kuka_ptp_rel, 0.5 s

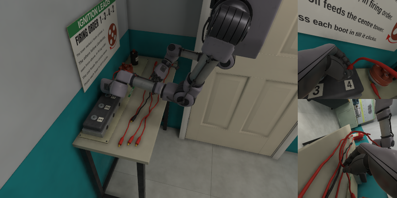R joints -11 -4 104 50 -76 -119, 386 -91 838, 53 25 -81, -22 96 15, 0, tips 14 38 126, 21 54 127, 5 50 127, -12 43 56, -28 40 51. L joints 11 -7 84 40 -48 13, 579 72 914, 14 -81 -58, -99 -17 0, 10, tips 16 -33 124, 21 -58 126, 5 -57 126, -12 -43 56, -28 -40 50. Torso joints 573. Base. Camera 36 864 1647, 27 -68 -68, -93 -38 1

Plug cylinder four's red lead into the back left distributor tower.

R: PTP_REL {A1 -10.63, A2 3.23, A3 7.06, A4 3.85, A5 2.73, A6 -2.52}
R: SET_thumb({thumb_x -2.5, thumb_y -15.7, thumb_z 9.5})
R: SET_index({index_x 1.0, index_y 7.6, index_z 4.0})
R: SET_middle({middle_x 0.0, middle_y 7.4, middle_z 5.5})
R: SET_ring({ring_x -0.1, ring_y 1.2, ring_z -0.2})
R: SET_little({little_x -0.2, little_y 1.1, little_z -0.6})
L: GRIP(0.0)
